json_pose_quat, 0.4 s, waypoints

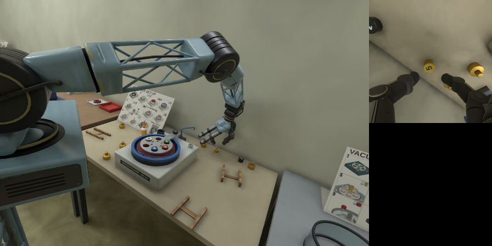R 922 239 87, 5 21 -98, -93 37 3, 44, tips 0 -35 176, 30 125 157, 0 33 178, -30 124 157. Base. Camera 162 -456 630, 52 75 -41, 85 -51 13
{"arm": {"position": [0.922, 0.239, 0.087], "rotation": [0.080, -0.557, 0.823, 0.072], "gripper": 0.044, "thumb": [0.000, -0.035, 0.176], "index": [0.030, 0.125, 0.157], "middle": [0.000, 0.033, 0.178], "ring": [-0.030, 0.124, 0.157]}, "base": [0.000, 0.000, 0.000]}

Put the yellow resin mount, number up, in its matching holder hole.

{"arm": {"position": [0.927, 0.250, 0.048], "rotation": [0.081, -0.557, 0.824, 0.071], "thumb": [0.000, -0.034, 0.176], "index": [0.030, 0.124, 0.158], "middle": [0.000, 0.032, 0.178]}}
